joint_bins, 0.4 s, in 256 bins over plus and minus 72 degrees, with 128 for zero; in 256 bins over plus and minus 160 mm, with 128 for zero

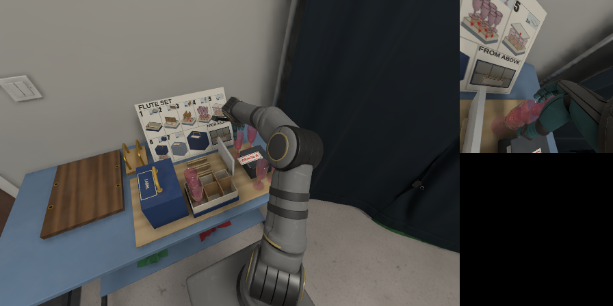R joints 44 38 42 82 -61 48 65, 591 -188 983, 0 0 -100, 70 -71 0, 61, tips 13 2 105, 18 75 106, 3 76 105. Torso joints 538. Base. Camera 13 124 1512, 64 -30 -71, -42 -91 0

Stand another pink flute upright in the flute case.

127 129 126 130 126 126 131 104 128 136 127 128 122 128 128 124 128 128 128 128 128
